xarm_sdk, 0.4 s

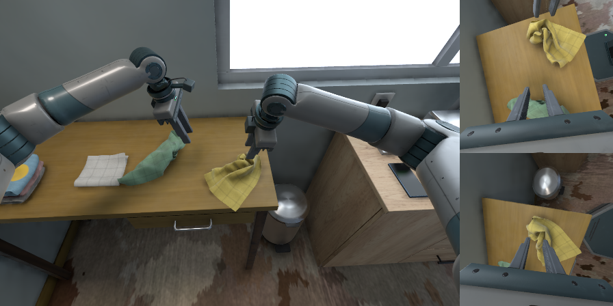R 605 -92 958, 26 15 -95, -96 1 -26, 34. L 675 110 965, 6 -22 -97, -99 9 -8, 35. Base. Head -3 49. Camera 135 -4 1487, 66 -3 -75, -5 -100 0
right.set_servo_cartesian([605.4, -91.7, 957.8, -164.5, 8.2, -88.2])
right.set_gripper_position(224)
left.set_servo_cartesian([675.3, 109.8, 964.9, -175.2, -12.5, -96.2])
left.set_gripper_position(231)
base.move(0.0, 0.0, 0.0)
head.move(-2.9, 48.7)

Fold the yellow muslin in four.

right.set_servo_cartesian([527.9, -68.4, 935.8, -155.3, 7.3, -86.5])
right.set_gripper_position(244)
left.set_servo_cartesian([653.2, 111.3, 956.2, -175.2, -15.0, -101.4])
